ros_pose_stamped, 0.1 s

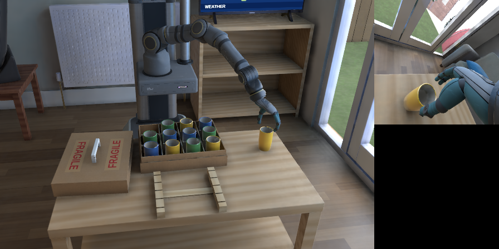R 552 408 564, 0 0 -100, 79 62 0, 65, tips 13 0 105, 18 78 105, 3 78 106. Base. Camera 1703 -87 1256, -86 13 -49, 14 99 0
pose: {position: {x: 0.5517, y: 0.4083, z: 0.5641}, orientation: {x: 0.437, y: 0.899, z: 0.000, w: 0.001}}
gripper: {position: 0.0654}
thumb: {thumb_x: 0.0126, thumb_y: -0.0002, thumb_z: 0.1046}
index: {index_x: 0.0182, index_y: 0.0776, index_z: 0.1051}
middle: {middle_x: 0.0030, middle_y: 0.0781, middle_z: 0.1055}
base: {forward: 0.0000, left: 0.0000, turn_left: 0.000}

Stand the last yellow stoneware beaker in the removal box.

pose: {position: {x: 0.5516, y: 0.4088, z: 0.5499}, orientation: {x: 0.437, y: 0.899, z: 0.001, w: 0.001}}
gripper: {position: 0.0646}
thumb: {thumb_x: 0.0126, thumb_y: 0.0009, thumb_z: 0.1046}
index: {index_x: 0.0181, index_y: 0.0757, index_z: 0.1051}
middle: {middle_x: 0.0030, middle_y: 0.0772, middle_z: 0.1055}
